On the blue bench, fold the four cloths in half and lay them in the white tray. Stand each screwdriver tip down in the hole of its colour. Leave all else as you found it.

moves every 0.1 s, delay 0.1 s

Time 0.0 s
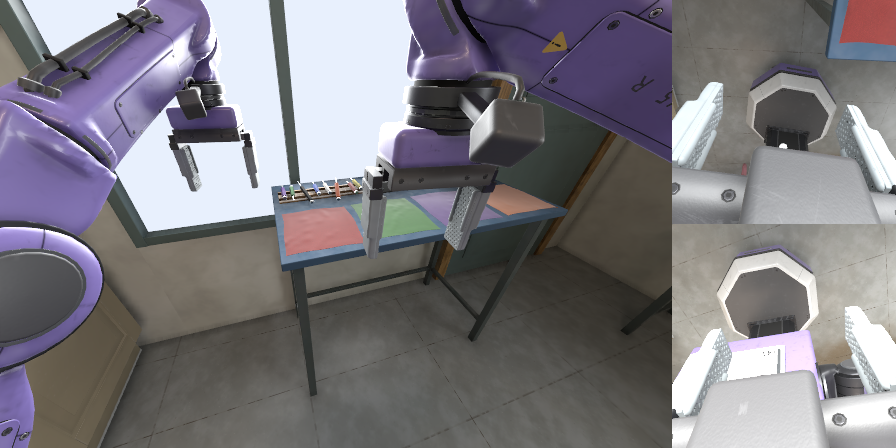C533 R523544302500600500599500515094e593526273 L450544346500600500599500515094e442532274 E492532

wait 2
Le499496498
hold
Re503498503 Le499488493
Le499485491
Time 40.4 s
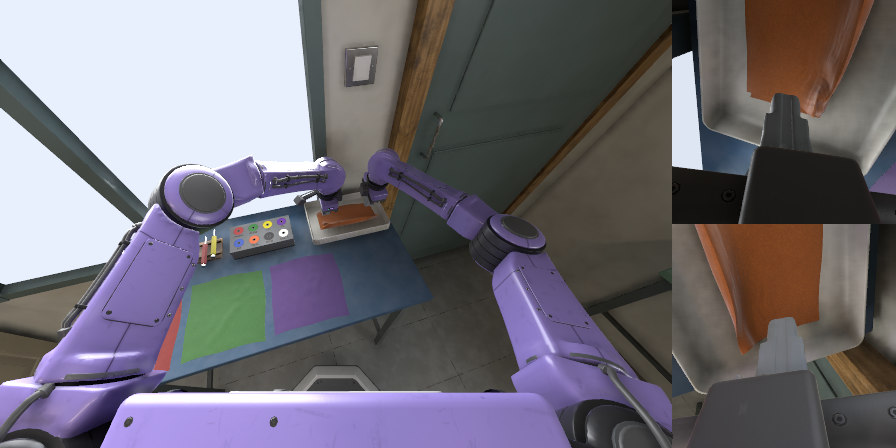C552 R528653389493597523473476593000e578589305 L491653378494597523527524407000e448563305 E500552

R502518495497500499500 L502517495498500499500
R503513491 L503513491
R503507489e511507496 L503508489499500500500
R503503488 L504503487
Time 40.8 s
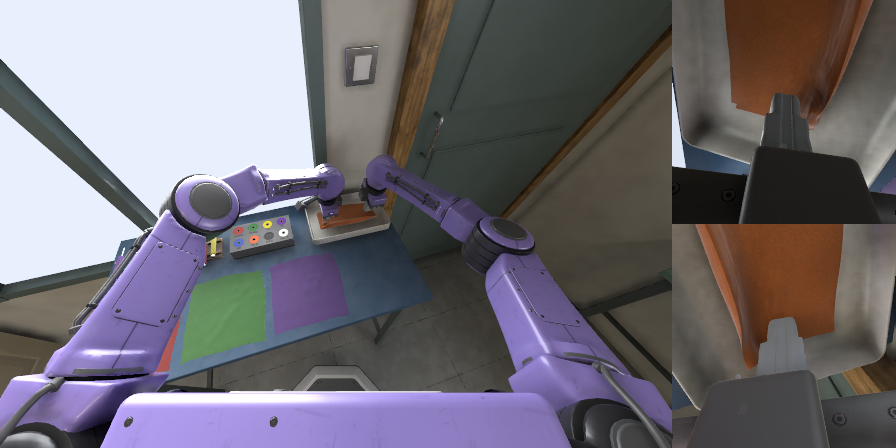C552 R529658387494598520473479594000e575591305 L491658376494598520527521406000e448568306 E500552

R504502486 L504502486
R504503486 L504502486
R504503486 L503503487
R503503488 L503503488
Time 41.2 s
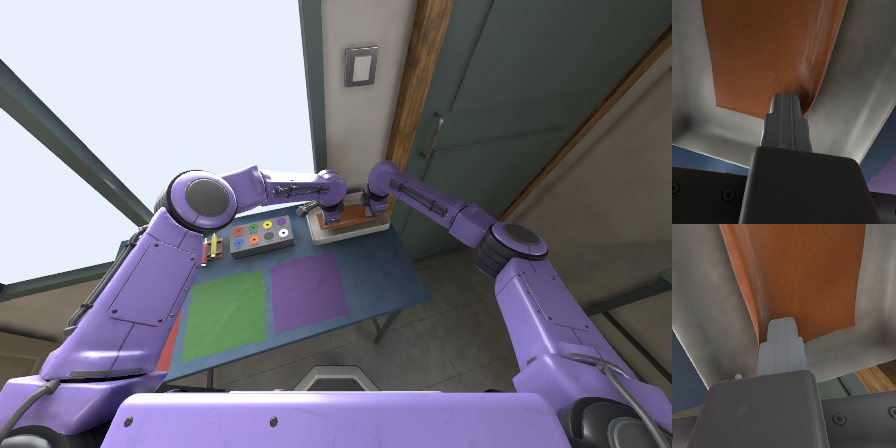C552 R530660383494598520473479594000e581593304 L493660372494598520527521406000e448566306 E500552

R503503489 L503504488
R503503490 L503503490
R503504490 L503503491
R503504491 L502503492
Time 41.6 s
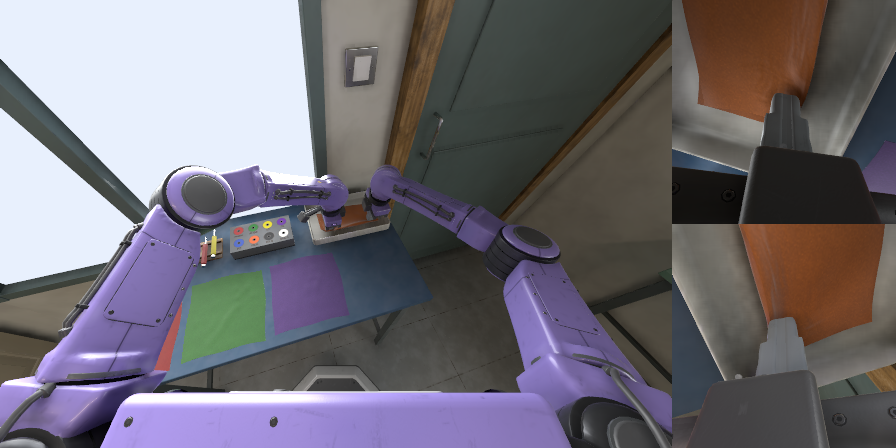C552 R531661379494598520473479594000e585593302 L494661368494598520527521406000e448563305 E500552

R502504493 L502503493
R501503495 L501503494
R501502497 L501502496
L501501498
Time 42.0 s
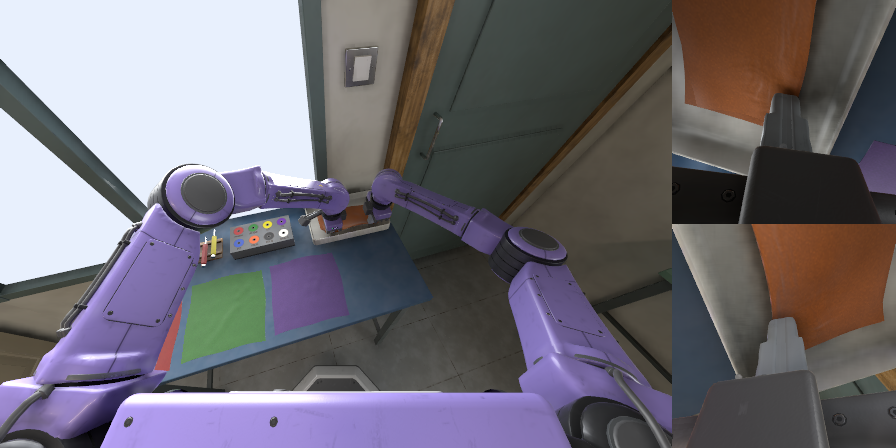C552 R532662376494598520473479594000e588594301 L494662366494598520527521406000e448562305 E500552

R500500499
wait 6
R499499500
hold
hold
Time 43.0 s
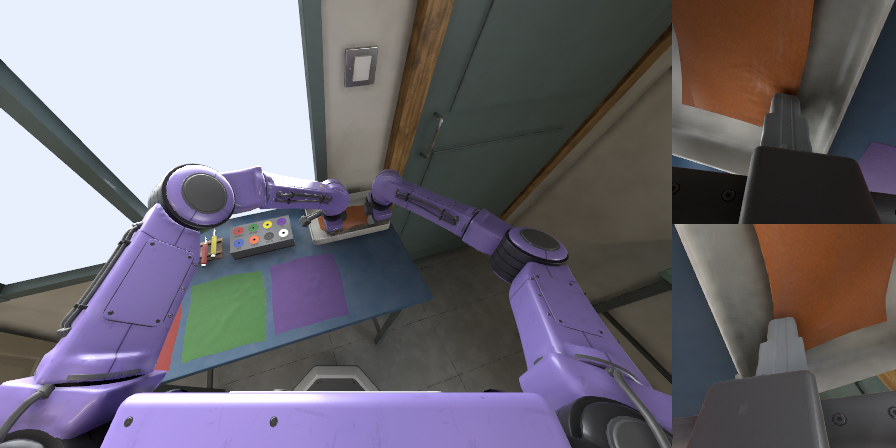C552 R532662376494598520473479594000e588594301 L495662365494598520527521406000e448562305 E500552

R500500500
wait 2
R500497500499500499500 L500497500
R500492500499500499510 L500492500499500499510
R500485500498500499507e498497502 L500485500498500499507
R500479499498500499516 L499479500497500499512
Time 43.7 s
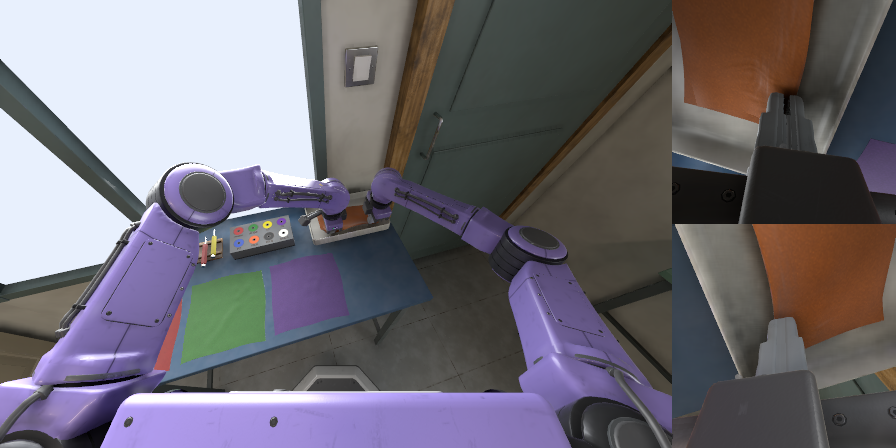C552 R532661376495598519473480594000e588593302 L495661365495598519527520406009e448562305 E500552

R499474498497500499500 L499474498497500499500e490490499
R499471495496500499533 L498471495496500499518
R496468488495500499500 L497468488495500499500
R495467482495501499507 L494467483495500499507
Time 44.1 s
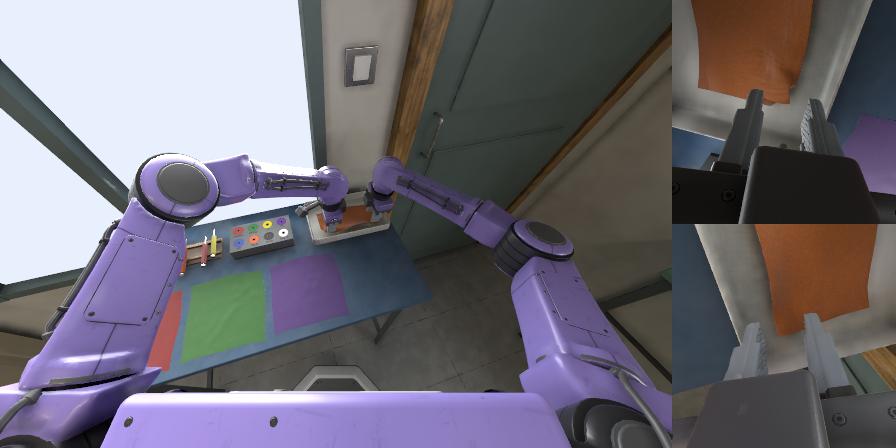C552 R532651375496599516473484595033e588590302 L494651364496599515527516405033e444558304 E500552

R494471481495501499500 L494472481496500499500
R496479484 L495479484497500499500
R497489490498500499500 L497488490
R499496496 L499495496498500500500
